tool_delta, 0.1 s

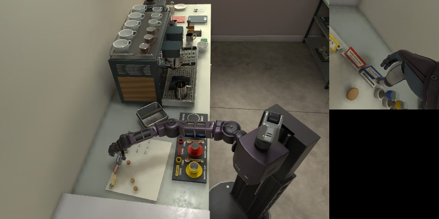R -379 1162 702, 2 98 17, -99 0 12, 30, tips 13 18 105, 20 61 106, 5 61 105, -8 34 56, -18 33 50. Base. Camera 1208, -6 74 67, 100 8 0

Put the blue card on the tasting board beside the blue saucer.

R496501501500500501499t500500500i500500499m500500500r500499499l501500500 B500500500
